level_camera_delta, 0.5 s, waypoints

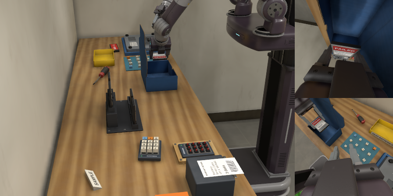R 45 459 1864, -41 66 -63, -84 0 54, 34. L 46 541 1602, -6 79 61, -99 1 -11, 69. Base. Camera 1496, -1 44 90, 100 2 0

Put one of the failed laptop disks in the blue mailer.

R500500500 L493585497500499501486 B500500500
